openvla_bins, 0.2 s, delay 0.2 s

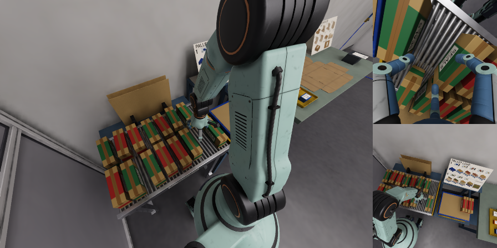R 70 38 732, 4 55 83, -84 47 -26, 91, tips 0 -54 146, 46 27 146, -46 27 146. Base. Head -31 55. Camera 748, 0 -57 -82

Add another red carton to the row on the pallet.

94 151 112 126 126 130 164 128 128 128 128 128 128 128 128 128 128 128 128 128 128
